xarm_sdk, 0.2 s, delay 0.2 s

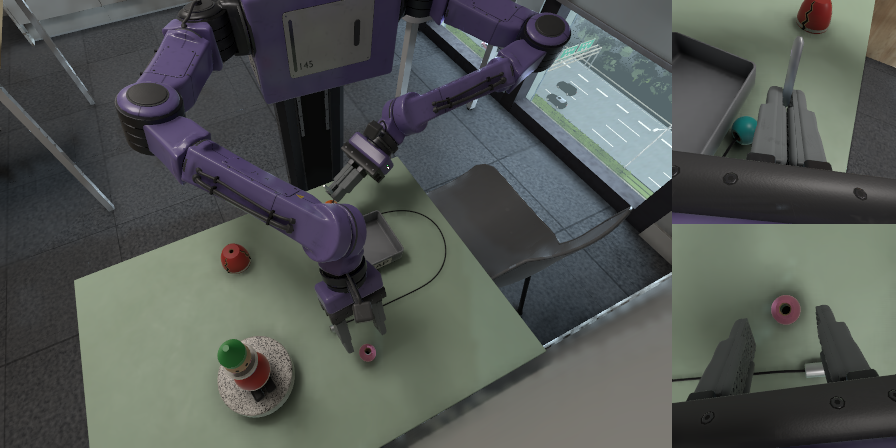R 703 -157 61, 49 6 -87, 14 -99 1, 52. L 422 -101 78, 30 -84 -45, -94 -34 1, 6. Base. Camera 845 -249 672, -50 17 -85, 35 94 -2
right.set_servo_cartesian([703.3, -157.2, 61.5, 179.6, -29.3, 8.1])
right.set_gripper_position(473)
left.set_servo_cartesian([422.4, -101.0, 77.6, 179.3, -63.1, -69.6])
left.set_gripper_position(53)
base.move(0.0, 0.0, 0.0)

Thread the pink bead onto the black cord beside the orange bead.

right.set_servo_cartesian([714.2, -155.2, 40.4, 179.6, -29.3, 8.0])
left.set_servo_cartesian([422.0, -100.9, 77.8, 179.5, -63.2, -69.8])
left.set_gripper_position(0)
